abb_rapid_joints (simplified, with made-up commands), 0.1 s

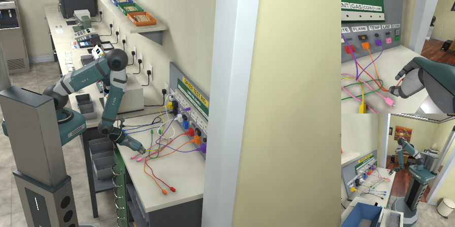R joints 56 53 146 -65 55, 301 -293 913, 60 0 -80, -12 -99 -9, 12, tips 15 28 125, 15 66 126, 6 44 74. Torso joints 769. Base. Camera -946 -1194 2007, 75 44 -50, 50 -86 0
MoveAbsJ [56.0,52.7,146.1,-65.1,55.2], v10, fine, tool0;
g_MoveTo 12.1;
Set_thumb [15.4,27.9,124.7];
Set_index [15.1,66.4,125.6];
Set_middle [6.2,43.5,73.8];
Set_torso [768.9];
Set_base [0.0,0.0,0.0];

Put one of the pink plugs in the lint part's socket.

MoveAbsJ [57.1,58.9,144.9,-70.6,60.9], v300, fine, tool0;
g_MoveTo 11.9;
Set_thumb [15.9,27.1,124.6];
Set_index [14.7,66.5,125.4];
Set_middle [6.1,43.7,73.2];
